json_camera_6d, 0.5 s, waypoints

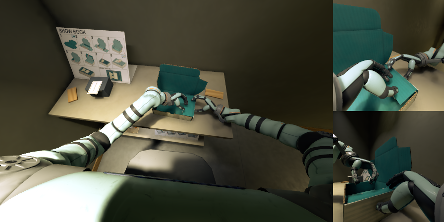R 160 -34 638, -89 19 41, -22 -97 -5, 49, tips 12 9 104, 18 70 105, 4 70 105. L 98 -28 600, 61 62 49, -46 79 -42, 24, tips 13 -21 104, 18 -57 105, 4 -57 105. Base. Head 6 56. Camera 602, -1 -47 -88
{"right": {"position": [0.160, -0.034, 0.638], "rotation": [-0.394, 0.133, -0.909, -0.224, -0.974, -0.045], "gripper": 0.049, "thumb": [0.012, 0.009, 0.104], "index": [0.018, 0.070, 0.105], "middle": [0.004, 0.070, 0.105]}, "left": {"position": [0.098, -0.028, 0.600], "rotation": [0.645, -0.033, -0.763, -0.456, 0.786, -0.419], "gripper": 0.024, "thumb": [0.013, -0.021, 0.104], "index": [0.018, -0.057, 0.105], "middle": [0.004, -0.057, 0.105]}, "base": [0.000, 0.000, 0.000], "head": [0.097, 0.982]}

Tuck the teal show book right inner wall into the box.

{"right": {"position": [0.160, -0.033, 0.634], "rotation": [-0.436, 0.191, -0.879, -0.147, -0.979, -0.139], "gripper": 0.046, "thumb": [0.013, 0.010, 0.105], "index": [0.019, 0.070, 0.105], "middle": [0.003, 0.066, 0.104]}, "left": {"position": [0.099, -0.016, 0.628], "rotation": [0.740, -0.088, -0.666, -0.308, 0.837, -0.453], "gripper": 0.023, "thumb": [0.013, -0.021, 0.105], "index": [0.018, -0.057, 0.106], "middle": [0.004, -0.058, 0.105]}, "base": [0.000, 0.000, 0.000], "head": [0.088, 0.979]}
